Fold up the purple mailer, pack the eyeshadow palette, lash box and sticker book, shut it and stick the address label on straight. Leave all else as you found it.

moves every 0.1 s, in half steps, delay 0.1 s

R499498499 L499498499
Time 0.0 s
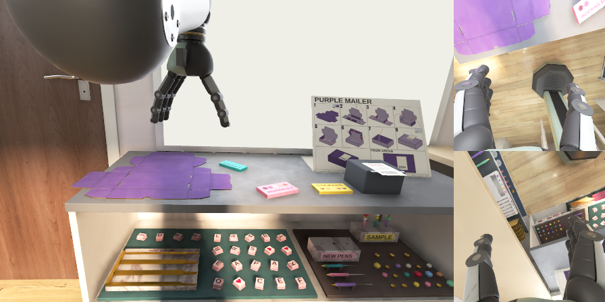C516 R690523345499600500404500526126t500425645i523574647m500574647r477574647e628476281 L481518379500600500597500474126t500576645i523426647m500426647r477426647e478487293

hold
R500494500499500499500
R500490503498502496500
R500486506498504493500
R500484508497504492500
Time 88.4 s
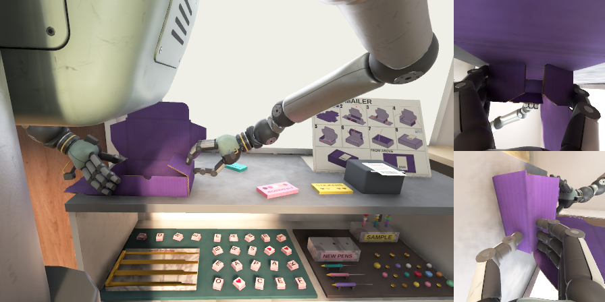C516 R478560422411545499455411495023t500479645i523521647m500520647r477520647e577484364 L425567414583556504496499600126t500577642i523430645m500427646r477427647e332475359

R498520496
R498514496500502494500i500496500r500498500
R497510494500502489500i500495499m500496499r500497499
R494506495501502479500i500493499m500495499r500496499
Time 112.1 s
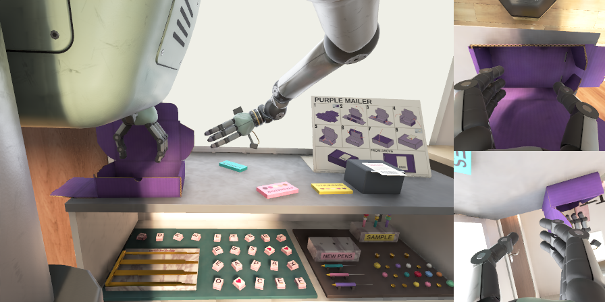C516 R489546451411545492501484401036t500472645i523526646m500526646r477526647e560475380 L442549411500600500400500498083t500551645i523450647m500451646r477450646e378449388

hold
R497498497
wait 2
R493496496503498500500 L490520507506496500500
R488494495504496498500 L481544518511492500500
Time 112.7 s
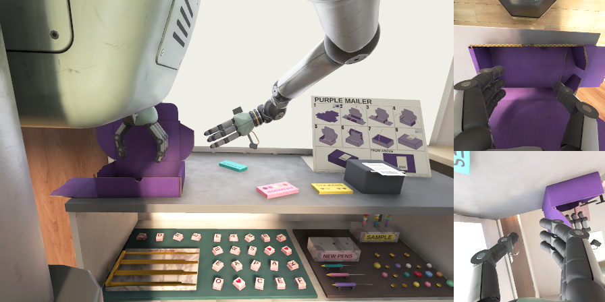C516 R489546450411545492501484401036t500472645i523526646m500526646r477526647e560475380 L442550411500600500400500498083t500551645i523450647m500450646r477450646e378450388

R486494492506496497500 L477560525514490500500
R484494493507496498500 L478564526513492501500
R487494493507496498500 L487564520510494501500
R488494495506496497500 L495556512
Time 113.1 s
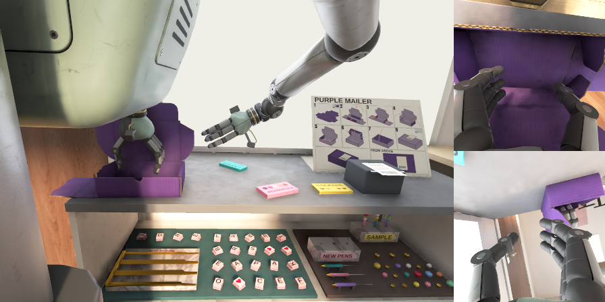C516 R486545449412546491504488401036t500472645i523526646m500526646r477526647e561474380 L438561416499600508400500492083t500551645i523450647m500451646r477450646e377456388

R487494493506496497500 L497546503
R486494492506494500500 L497532500
R487496493506496500500 L497518497493500499500e511510502
R486498495506496500500 L496516499483500501500i500499501
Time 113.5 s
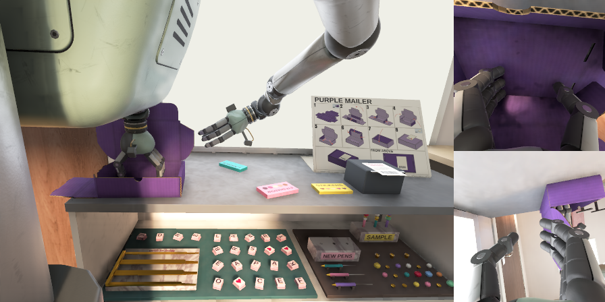C516 R484544448413548490508493401036t500472645i523526646m500526646r477526647e560472381 L438570418500600510400501491083t500551645i523451645m500450646r477450646e378462389

R474500492503498508500 L497514500479500502500i500499502
R464500486498500517500 L497514497480500501500
R473500467498506517500 L496512496489500500500m500499501
R488498451500514508500
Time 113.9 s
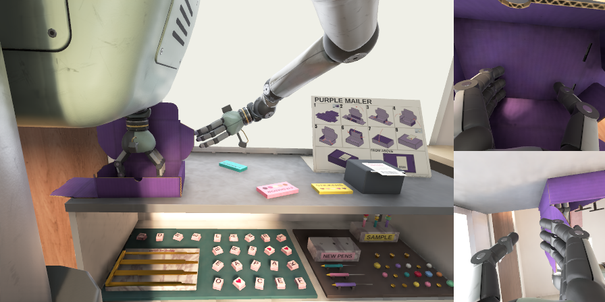C516 R479544447410543489509495401036t500472645i523526646m500526646r477526647e560475380 L438571419501600497400501491083t500552645i523450647m500451646r477450646e380463389

R498498443500530503500
R497496445503544500500e590518412
R493496452501554499500e578512414 Lr500500502
R485494461501554499500
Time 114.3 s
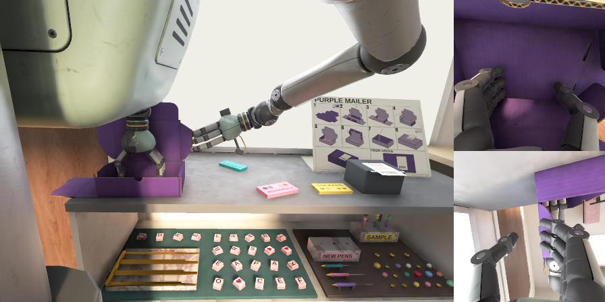C516 R477544436409539509489495401036t500472645i523526646m500526646r477525646e576480366 L438571419501600497400501491084t500552645i523449647m500450647r477450646e380463389

R469494471500526500500
R453496483499492501500 L497514494494500503500
R442500492500464503500r500505501 Lm500499500
R442500495500448503500
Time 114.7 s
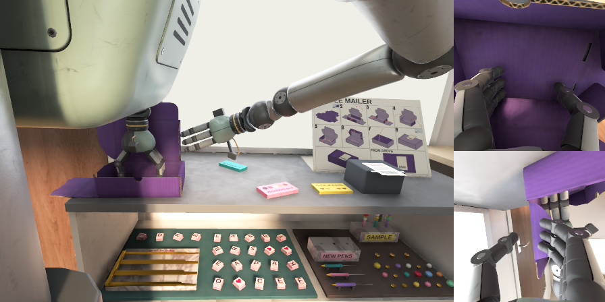C516 R472543431412540526470495405036t500472644i523526646m500526646r477520644e582482359 L438571419502600497400501490084t500552645i523449647m500450647r477450646e380463389

R445500500499448501500r500508502 Li500501499
R451498506499456501500r500505502
R470498505500474500500 Lt500499500
Lr500498501
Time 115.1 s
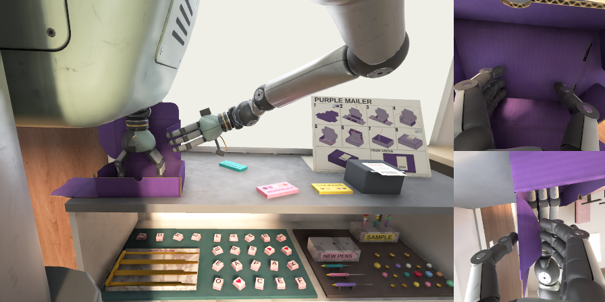C516 R461543430408538493505495400036t500472644i523526646m500526646r477529647e567481373 L438571419502600497400502490085t500552645i523450647m500450647r477451646e380463389

Rr500497499
Rr500496499
Rm500499501
hold
